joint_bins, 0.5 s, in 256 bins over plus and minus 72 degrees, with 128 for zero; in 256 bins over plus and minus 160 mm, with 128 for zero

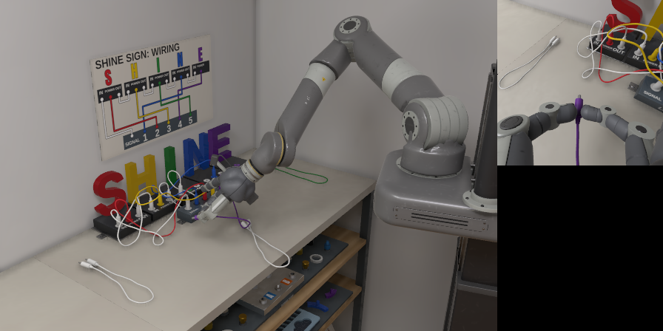R joints 55 67 59 132 34 -45 30, 621 75 102, 68 26 -68, 26 -96 -11, 4, tips 0 -17 159, 30 126 155, 0 11 161, -30 126 155. Torso joints 876. Base. Camera 57 1248 804, 31 -86 -40, -94 -34 -1

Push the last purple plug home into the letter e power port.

125 96 109 111 148 204 112 0 128 128 128 128 128 128 128 128 128 128 128 128 128 128 128 128
